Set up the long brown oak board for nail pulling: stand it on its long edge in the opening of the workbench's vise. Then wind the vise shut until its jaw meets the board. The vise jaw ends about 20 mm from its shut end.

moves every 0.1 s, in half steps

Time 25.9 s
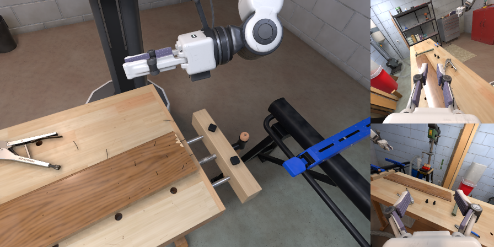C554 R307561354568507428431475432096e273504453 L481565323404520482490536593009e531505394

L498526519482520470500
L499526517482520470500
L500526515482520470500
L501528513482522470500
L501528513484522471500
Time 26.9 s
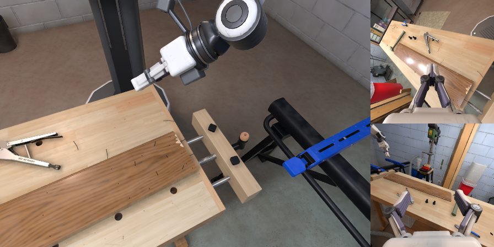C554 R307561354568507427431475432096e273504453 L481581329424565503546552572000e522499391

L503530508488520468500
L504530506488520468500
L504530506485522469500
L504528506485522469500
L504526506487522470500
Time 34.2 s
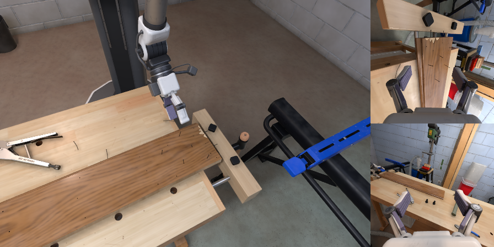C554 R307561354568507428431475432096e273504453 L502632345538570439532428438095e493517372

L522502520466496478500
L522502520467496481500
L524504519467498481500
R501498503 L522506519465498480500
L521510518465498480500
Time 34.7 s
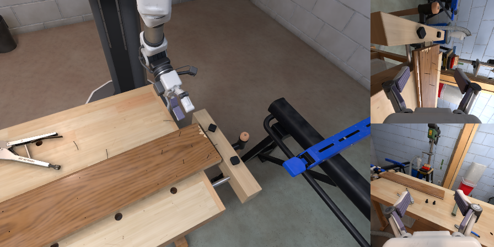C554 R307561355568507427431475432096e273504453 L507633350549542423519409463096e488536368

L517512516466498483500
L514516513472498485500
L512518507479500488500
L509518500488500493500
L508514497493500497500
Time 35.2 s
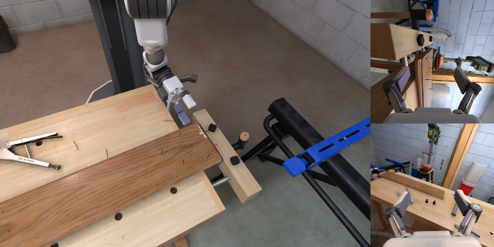C554 R306561354568507427431475432096e273504453 L511637352553518417508402483096e484554368

L503508497
hold
L502500501
hold
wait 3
L503500503
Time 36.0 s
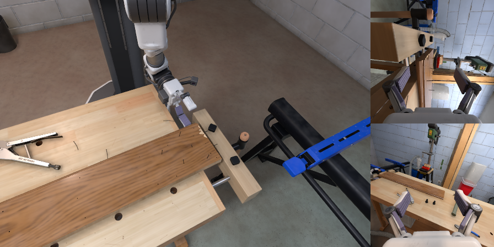C554 R306561355568507428431475432096e273504453 L511638351553517417508401485096e484556368

hold
hold
hold
L505500493
L511502485
L517504472
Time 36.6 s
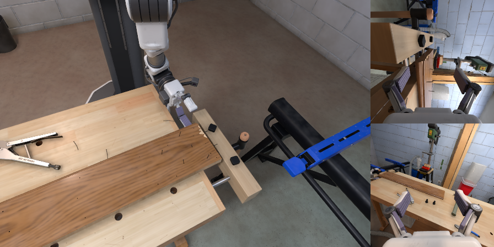C554 R306561355568507428431475432096e273504453 L512638350553517417507401485096e485556368

L521506461
L521506461
L518506469500500500460
L513504481502500501460
L507502494502500501460
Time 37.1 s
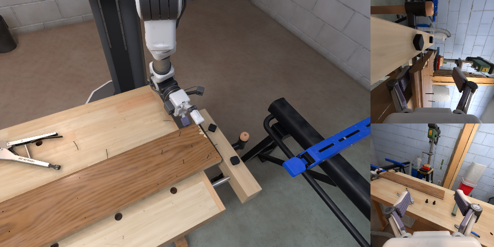C554 R307561354568507428431475432096e273504453 L516640342553517417507401485080e489555369

L502498501501500503460
L498496504501500503460
L497494507502500501460
L496494509502500501500
L496494509504500502500
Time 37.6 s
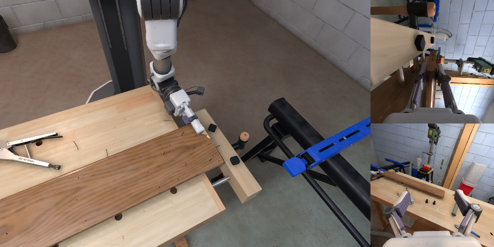C554 R307561354568507427431475432096e273504453 L516641342553519417509402483020e489554369

L497494507504500502500
L498486505509500504500
L500476504515498505500
L501462503525494509500
L501452503531488509500
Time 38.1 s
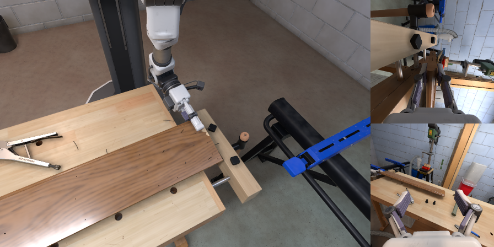C554 R307561354568507428431475432096e273504453 L515637343553530421514405473020e492544368

L501446503534486508500
L501446503535488509500
L501446503535490511500
L505448504536492512500
L507454505534494513500
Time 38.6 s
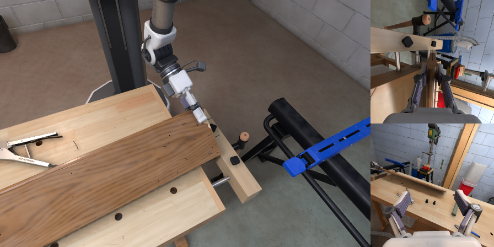C554 R307561354569507428431475432096e273504453 L516624343555559441528420447020e500515374

L512460507533496515500
L516464507532496516500
L518468508533496519500
L523470508533498519500
L526472505531498518500
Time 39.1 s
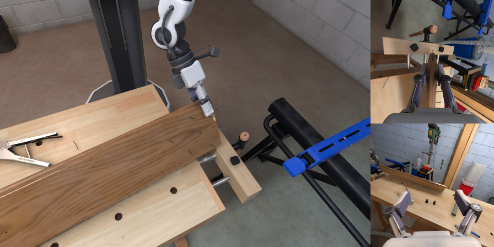C554 R307561354569507428431475432096e273504453 L520617344545582466543446427020e516500388

L529476500529498517500
L530480496529498517500
L534482493531498518500
L533484489531500518500
L533488484531500518500
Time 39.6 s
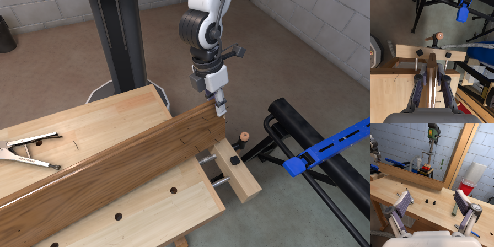C554 R307561354569507428431475432096e273504453 L528613342528596492551478417020e526499394

L530492481530500516500
L523498482523500512500
L516504488516502509500
L509508495507502505500
L504510502
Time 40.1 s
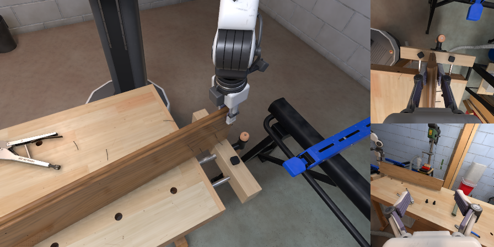C554 R307561354568508428431475432096e273504453 L533615337515598511553501415020e524506389

L502508505
R498498504 L499504506500500500500
hold
hold
L500502504501502498540
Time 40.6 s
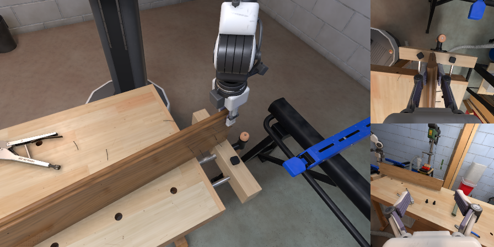C554 R307561354568507428431474432096e273504453 L534617338515598510553501415020e525508389

hold
hold
L499500502500500500500
hold
L501498503
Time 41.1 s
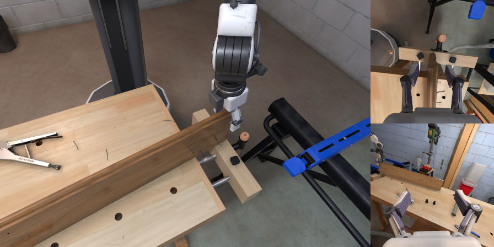C554 R307561354568507428431475432096e273504453 L534618338515598510552501415060e524508388

hold
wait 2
L497490501
L492478499
L480462491499500502500
L467454481496500505500
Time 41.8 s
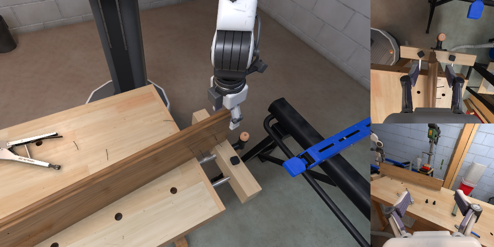C554 R307561354568507428431474432096e273504453 L532614337515598510552501415060e523506389

L445460467494500508500
L425472456492500514500
L412486448489500519500
L403492442487500520500
L402496439486500522500
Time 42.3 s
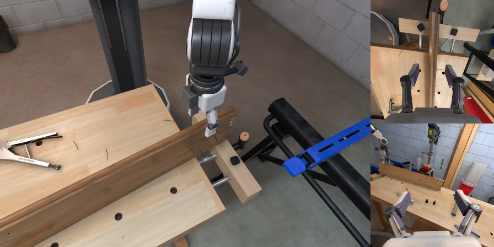C554 R307561354568507427431475432096e273504453 L512608325503600503552500415060e511502384

L401496441486500522500
L403496442485498524500
L401494441485500524500
L402496439485500524500
L400496439485500524500
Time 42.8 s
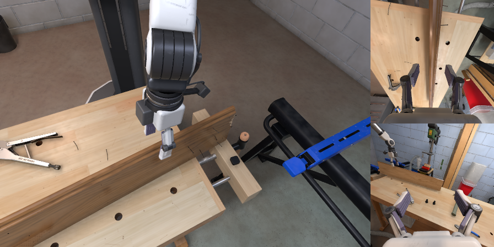C554 R307561354568507427431475432096e273504453 L487607309485598491552500415060e495505377

L404496440485500524500
L403494442485500524500
L405494443486500522500
L414496447487500520500
L435498460488500517500
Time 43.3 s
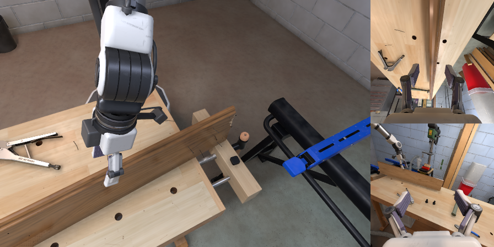C554 R306561354568507427431475432096e273504453 L462606293468593481552500415060e482514372

L457498474491498511500
L481498487495498507500
L496498498
hold
hold
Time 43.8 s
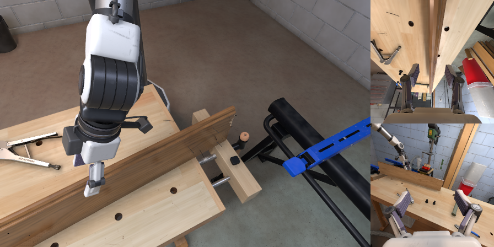C554 R307561354568507427431475432096e273504453 L456606290463590477553500415060e479516371

L501500503499500502500
hold
hold
L500506500
L496516498
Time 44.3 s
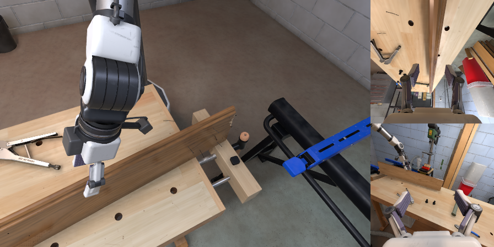C554 R306561354568507428431475432096e273504453 L456606290463590477553500415060e479517371

L491530496
L485542494
L484546491
L488542493500500500460
L493528497498500499460
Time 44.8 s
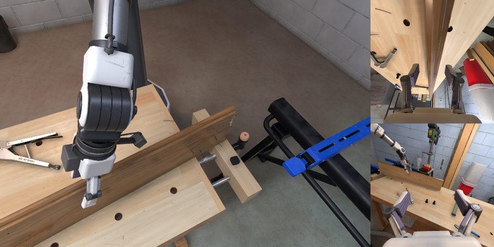C554 R306561354568507427431475432096e273504453 L452616287463590477553500415060e476527368

L496514500498500499460
L499502502499500502460
L503498503499500502477
hold
L500496504
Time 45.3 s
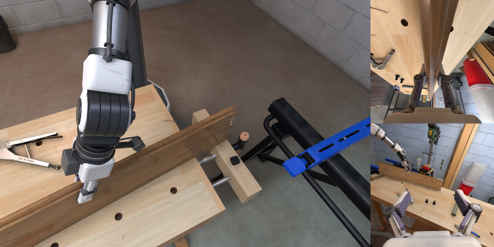C554 R306561354568507427431475432096e273504453 L452618287463590477553500415020e475529368

L500486504
L500474504
L503456503
L503440503
L502442505
